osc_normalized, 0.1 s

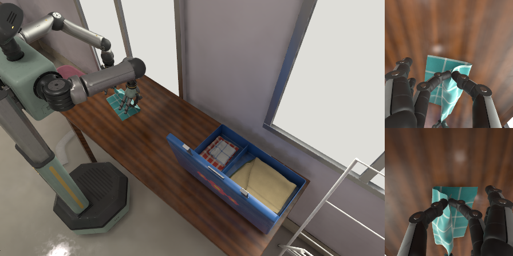R 486 -104 77, -15 0 -99, -99 6 15, 0, tips 0 -11 145, 23 78 145, 0 6 147, -23 87 142. L 511 121 72, -14 -7 -99, 99 -6 -13, 0, tips 0 14 144, 23 -78 145, 0 -2 146, -23 -77 145. Base. Camera -193 -1177 1452, 45 39 -80, 65 -76 0

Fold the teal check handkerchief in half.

[-0.038, 0.006, -0.033, 0.000, 0.000, 0.000, 1.00, 0.000, 0.000, 0.000, 0.000, 0.000, 0.000, 0.000, 0.000, 0.000, 0.000, 0.000, 0.000, -0.036, 0.007, -0.030, 0.000, 0.000, 0.000, 1.00, 0.000, 0.000, 0.000, 0.000, 0.000, 0.000, 0.000, 0.000, 0.000, 0.000, 0.000, 0.000, 0.000, 0.000, 0.000]
